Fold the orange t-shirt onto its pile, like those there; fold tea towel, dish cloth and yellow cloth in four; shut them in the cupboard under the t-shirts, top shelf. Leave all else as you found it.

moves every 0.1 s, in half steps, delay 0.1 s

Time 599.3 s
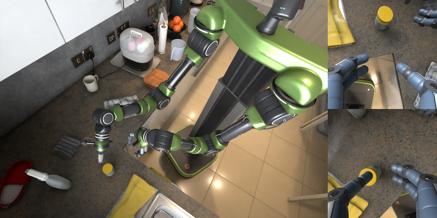C557 R438713312477596482482514597034t500474645i512524646m488525647e511691391 L479705321459591490437479575049t500534645i512467646m488467647e582709330

hold
hold
hold
hold
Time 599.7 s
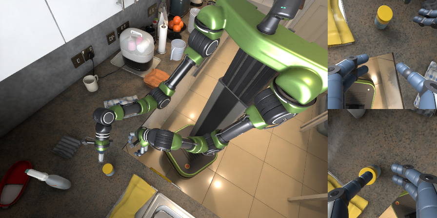C557 R438713312477596482482514597034t500474645i512524646m488525647e511691391 L480705321459591490437479575049t500534645i512467646m488467647e582709330

hold
R517496508498496502500t500495500i500506500m500505500 L514502500498500504500t500499500
R531498511495490506500t500494500m500506500 L526508497495500506500t500495499i500504500m500504500
R554498520493480509500 L547516493491500511500t500498500i500502500m500502500
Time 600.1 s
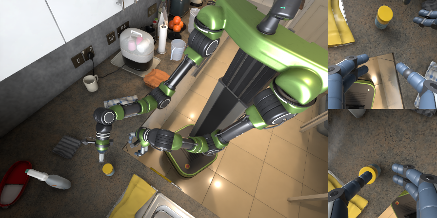C557 R439713313477595481481515597039t500471645i512527646m488527647e511692391 L480705321458590490437479575049t500533645i512467646m488467647e582709330

R570498526493472513500 L563522491487500513500t500494499i500505499m500505499
R581498529490468515500i500501500 L576526490484498516500t500501500i500500501m500499500
R585498531490468517500 L578528488484498516500i500499500m500499500
R585498531488468515500 L576528488486498517500t500503501
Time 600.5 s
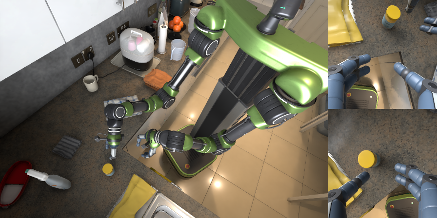C557 R451712317473592472464517592046t500468645i512530646m488531647e519700397 L491709319451585483438480576043t500530645i512470646m488470646e595714333

R585498531488468515500 L574528488486500517500i500499500
R583500531490468515500 L574528490484500516500
R583500529490468515500 L574528488484498516500
R583500529490468515500 L574528488484498516500
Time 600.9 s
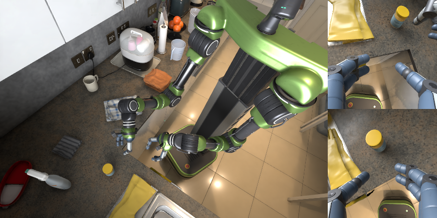C557 R466712322470587460445518581046t500468645i512530646m488531647e530708406 L504714317442578475440481578046t500532646i512469647m488469646e616717338

R584504527488468515500 L574530488484498516500
R586512524486470515500 L572536488484498516500
R587520518484472516500 L570542488484498518500
R589528510482476516500 L568546485484496518500
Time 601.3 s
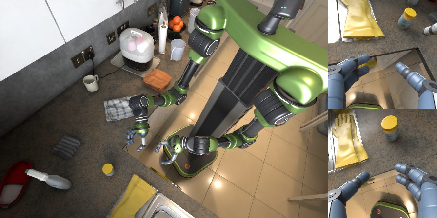C557 R481713326471580448429518568046t500468645i512530646m488531647e540713415 L517719314435569468441482579046t500532646i512469647m488469646e637716345

R590536504480476518500 L566550483484496518500
R593546498478478518500 L562556483484494518500
R591552496476480519500 L560562482482494518500
R591556494476480519500 L558564482482494518500
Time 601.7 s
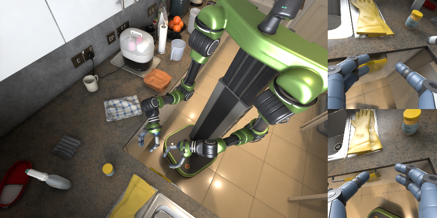C557 R497720326471570435418517554046t500468645i512530646m488531647e554717426 L528728311429558460441483579046t500532646i512469647m488469646e654710354

R587560493476482519500 L556564482482496518500
R577566492474482519500 L552566484482496518500
R565574491474484517500 L544568485482496518500
R549582491472486517500 L534570488482498518500
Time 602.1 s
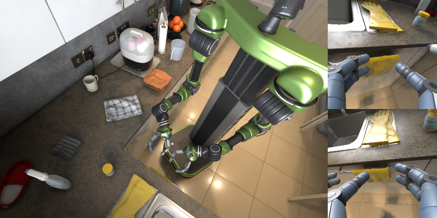C557 R512731324471555422410514542046t500468645i512530646m488531647e567717439 L537740308424545452441485579046t500532646i512469647m488469646e662704364

R533590494472488517500 L525574491480500516500
R519600494472490519500 L517576494480502516500
R509606495472492519500 L511578495480502516500
R503610492470492519500 L506580497480502516500
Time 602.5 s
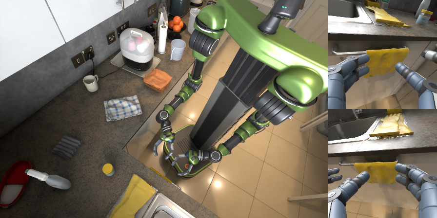C557 R518747323472538412406510534046t500468645i512530646m488531647e571716444 L542753306420531448442488581046t500532646i512469647m488469646e660703368

R499606492470492517500 L504578496480502514500
R499588494476494515500 L504564498483502512500
R500564496483496512500 L502546498487502509500
R500536498 L502526498
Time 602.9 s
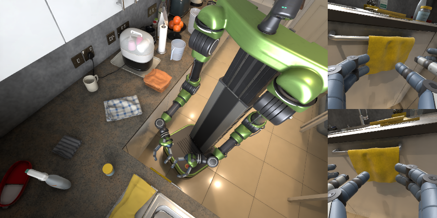C557 R518764321473520406404506528046t500468645i512530646m488531647e567717439 L542766305418518446444492583046t500532646i512469647m488469646e653707366

L502512500498500502500
hold
R502500502500500500500
hold
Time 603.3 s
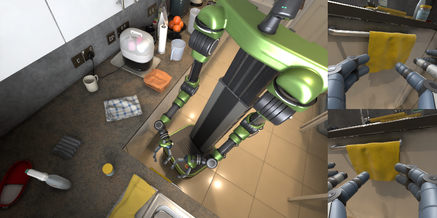C557 R518767321474517405404505528046t500468645i512530646m488531647e564717436 L543768305417516446444493583046t500532646i512469647m488469646e651708365

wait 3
L500500502
L498500502
R500500500
hold
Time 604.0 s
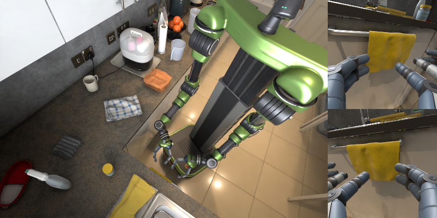C557 R518767321474516405404505528046t500468645i512530646m488531647e565717436 L542768305417516446444493583046t500532646i512469647m488469646e651708364

hold
hold
R502500502 L500502500
R502510502e500510500 L500510500e498510500
R502526502e500526500 L500526500e500526500
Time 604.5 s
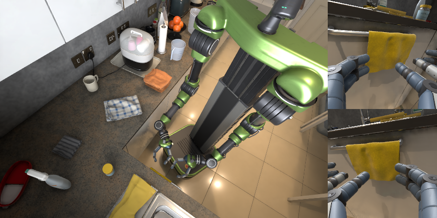C557 R518767321474516405404505528046t500468645i512530646m488531647e564717436 L542768305417516446444493583046t500532646i512469647m488469646e651708364

R500544500e498542498 L502544502e498542500
R500556500e496550496 L502556502e496550498
R500558500e496550496 L502558502e496552498
R500554500e498550498 L500552500e498552500
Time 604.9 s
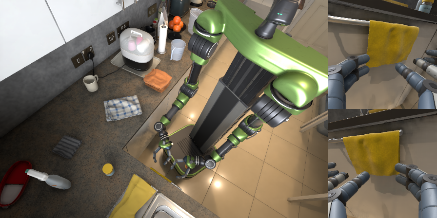C557 R518774321474516405404505528046t500468645i512530646m488531647e564723436 L542775305417516446444493583046t500532646i512469647m488469646e651714364

R500540500e504550504 L500540500e504548504
R500522500e506538505 L500524500e506534505
hold
hold
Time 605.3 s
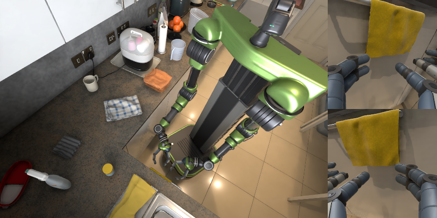C557 R518782321474516405404505528046t500468645i512530646m488531647e564732436 L542783305417516446444493583046t500532646i512469647m488469646e651723364

hold
hold
hold
R494502495498498502500 L496500496498502502500
R489502489496498504500 L493502487496502504500
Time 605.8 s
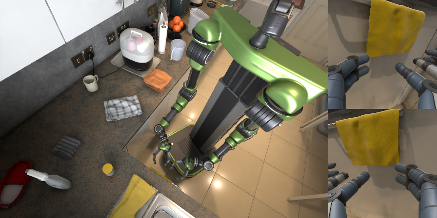C557 R518782321474516405404505528046t500468645i512530646m488531647e564732436 L542783305417516446444493583046t500532646i512469647m488469646e651723364

R478502479491496505500 L486506476493504505500
R471504471489494505500 L479508468491504507500
R467504466491494505500 L474508463489504507500
R468504462491494505500 L474506461491504505500
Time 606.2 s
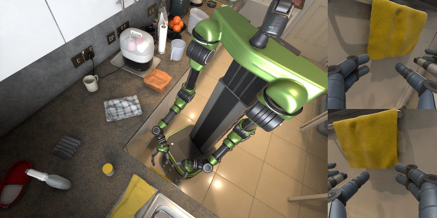C557 R515783318475512404403504525046t500468645i512530646m488531647e560732431 L540784302416511447446494584046t500532646i512469647m488469646e646725363

R470502461 L474504461494502503500
R472500461496496502500 L474502461496502502500
R479500468 L477500467
R485500476 L485500476
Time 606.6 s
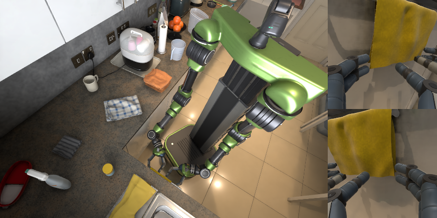C557 R509783311478507403403503522046t500468645i512530646m488531647e552731422 L535785295415507448448497585046t500532646i512469647m488469646e638729358

R493500487 L493500487
hold
L500498500
hold
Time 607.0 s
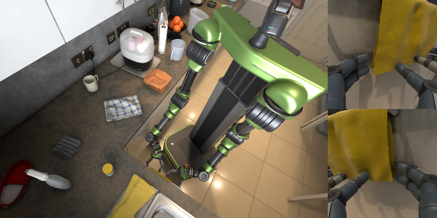C557 R507784307479507403402503522046t500468645i512530646m488531647e548730418 L533785291415506448448497586046t500532646i512469647m488469646e635729356

hold
hold
hold
hold
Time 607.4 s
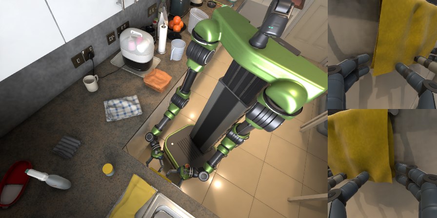C557 R507784307479507403402503522046t500468645i512530646m488531647e548730418 L533785291415507448448497585046t500532646i512469647m488469646e635729356

hold
hold
hold
R502498500t500505500i500495500m500495500 L504504500t500495500i500505500m500504500
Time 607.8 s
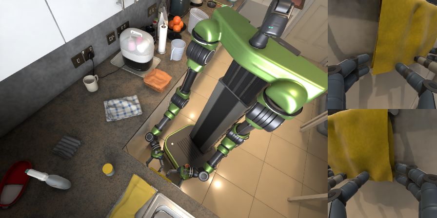C557 R507784307479507403402503522046t500468645i512530646m488531647e549730418 L533785291415507448448497585046t500532646i512469647m488469646e635729356

R502498500500502502500 L504510498500500502500
R504498498t500505500i500495500m500495500 L506512499t500495500i500505500m500504500
Rt500505500i500495500m500495500 L506512497t500496499
R504498498t500505500i500495500m500495500 L506512499t500489496i500508498m500508498
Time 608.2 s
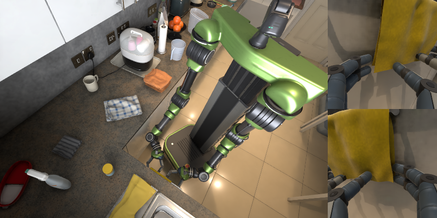C557 R507784307478507403403502522036t500473645i512526646m488526647e549730418 L533787291415506448448497585037t500527646i512474647m488473646e634730355

R504498500t500505500i500495500m500495500 L504512498t500497499i500502500m500501500
R504498498t500505500i500495500m500495500 L504512498t500502501i500499501m500500501
R504500498t500505500i500495500m500495500 L502512498i500497501
R504500498t500505500i500495500m500495500 L502512500
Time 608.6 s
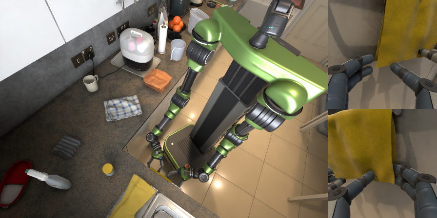C557 R508783307478507403403502522024t500479645i512520646m488520647e549730418 L534789290415506448448497585031t500524645i512476647m488475646e633730354

Rt500505500i500495500m500495500 L500514502
R504498500t500505500i500495500m500495500 L500512502t500501500
Rt500505500i500495500m500495500 L500512502
Rt500505500i500495500m500495500
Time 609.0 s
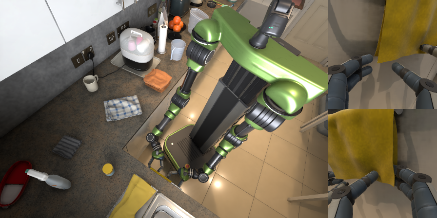C557 R508784306478507403403502522012t500485645i512514647m488515647e549730418 L534792290415506448448497585034t500526645i512475647m488475647e632730353

Rt500505500i500495500m500495500 L502504500
Rt500505500i500495500m500495500
Rt500505500i500495500m500494500
Rt500505500i500495500m500494500
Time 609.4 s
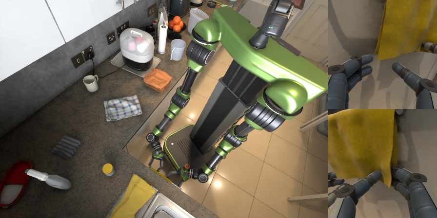C557 R508784306478507403403502522000t500491645i512508647m488509647e549731418 L534793290415506448448497585034t500526645i512475647m488475647e631731352

Rt500505500i500495500m500494500
Rt500505500i500495500m500494500
Rt500506497i500495498m500494497
Rt500518490i500486493m500484492
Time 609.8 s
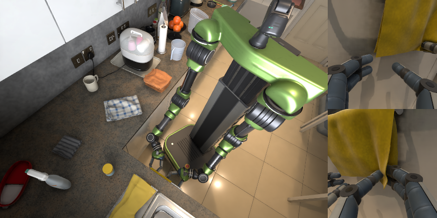C557 R508784306478507403403502522000t500493647i512505648m488506648e549731418 L534793290415506448448497585034t500526645i512475647m488475647e631731352

Rt500528483i500478488m500477487
Rt500530480i500476486m500474485
hold
Rm500475486
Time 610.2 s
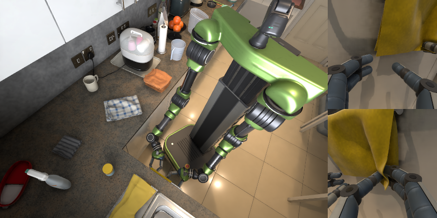C557 R508784306478507403403502522000t500496645i512503647m488505647e549730418 L534793290415506448448497585034t500526645i512475647m488475647e631731352

hold
hold
hold
hold
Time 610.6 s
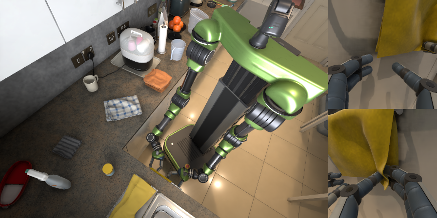C557 R508784306478507403403502522000t500496645i512503646m488505647e549730418 L534793290415506448448497585034t500526645i512475647m488475647e631731352

hold
R503498506500498500500
R505496511502498498500
R510494517504496496500
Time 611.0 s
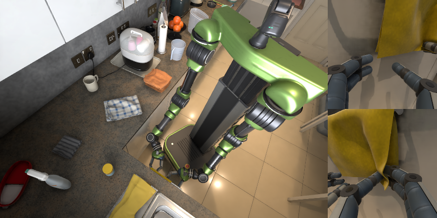C557 R509783307478507403402502522000t500496645i512503646m488505647e549731419 L534793290415506448448497585034t500526645i512475647m488475647e631731352

R514494522505496494500
R515494526505496494500
R517494526507496495500
R517492526507496495500
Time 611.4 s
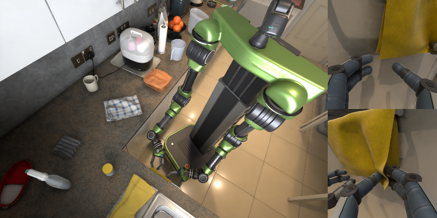C557 R511783310481511402402504520000t500496645i512503647m488505647e552731422 L534793290415506448448497585034t500526645i512475647m488475647e631731352

R517494526507496495500
R514494522504496496500
R510496517
R505496509502498498500
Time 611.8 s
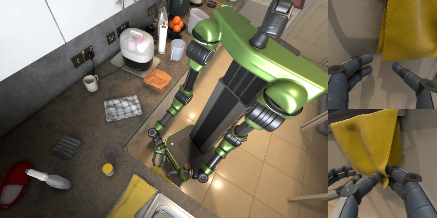C557 R513782314483515403402506518000t500496645i512503647m488505647e556732427 L534793290415506448448497585034t500526645i512475647m488475647e631731352

hold
hold
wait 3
L498498504
L495498506500502500500
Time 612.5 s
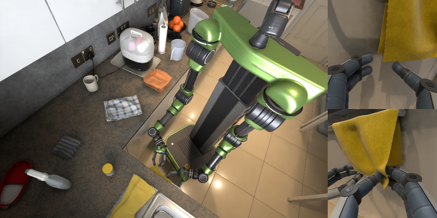C557 R514782315484516403402507517000t500496645i512503647m488505647e557732428 L534793290415506448448497585034t500526645i512475647m488475647e631731352

L491498509
L487496513500504500500
L484496514500504500500
L482496514500504500500
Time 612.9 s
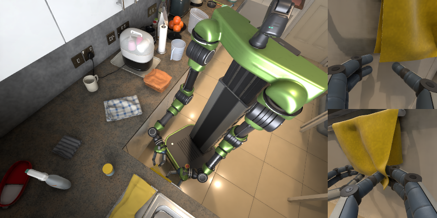C557 R514782315484516403402507517000t500496645i512503647m488505647e557732428 L532793292414506449449497586034t500526645i512475647m488475647e631731351

L484498514
L486498517
L494496517
L500492518502500500500
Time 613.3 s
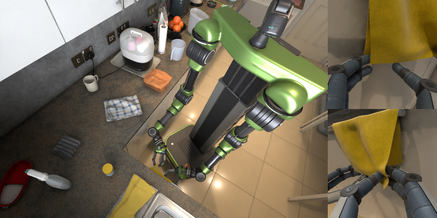C557 R514782315484516403402507517000t500496645i512503647m488505647e557732428 L529792294413506451451497587034t500526645i512475647m488475647e632731350

L504488517504500498500
L506484517507500495500
L507480513509500495500
L509478511509500495500
